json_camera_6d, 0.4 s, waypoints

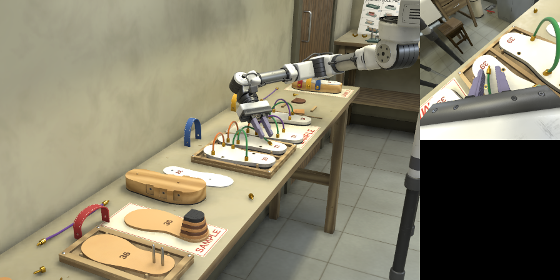R 188 -21 1658, 36 82 -45, -89 16 -43, 24. Base. Camera 659, 0 -93 -37
{"arm": {"position": [0.188, -0.021, 1.658], "rotation": [0.281, -0.555, -0.783, -0.889, 0.158, -0.430], "gripper": 0.024}, "base": [0.000, 0.000, 0.000]}

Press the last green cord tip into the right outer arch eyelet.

{"arm": {"position": [0.196, -0.013, 1.659], "rotation": [0.211, -0.437, -0.874, -0.952, 0.109, -0.285], "gripper": 0.024}, "base": [0.000, 0.000, 0.000]}
